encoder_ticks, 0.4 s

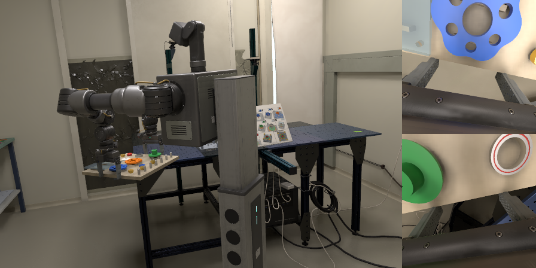R joints 91 29 -111 92 -71 0 58, 544 -244 96, -1 -2 -100, 100 8 -1, 101. L joints 93 14 -113 95 -69 1 -95, 515 125 95, 0 2 -100, -100 -8 0, 102. Torso joints 782. Base. Camera -652 1141 574, 52 -83 -20, -85 -52 -7
3088,2374,784,3094,1242,2049,2713,101,3101,2207,760,3124,1268,2054,965,102,782,0,0,2048

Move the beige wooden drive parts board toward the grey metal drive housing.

3088,2372,800,3105,1258,2060,2724,101,3101,2205,777,3129,1288,2052,979,102,782,3,0,2043
